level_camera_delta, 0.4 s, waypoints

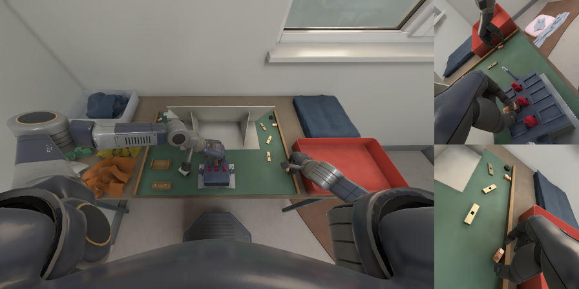R 337 627 264, 0 100 0, 25 0 97, 23, tips 15 20 125, 15 73 125, 6 43 74, -10 40 66, -21 39 60. L -3 571 264, 6 100 0, -100 6 -5, 3, tips 16 -33 124, 16 -58 125, 6 -45 64, -10 -42 57, -22 -41 52. Base. Head 0 58. Camera 1472, 0 85 53, 100 0 0

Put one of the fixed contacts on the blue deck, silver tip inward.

R500518501500501500499t500500500i500499500m500500500r500499500l500500500 L500501500500500501506t500505500i499495500m500500500r500501501l501501501 B500500500
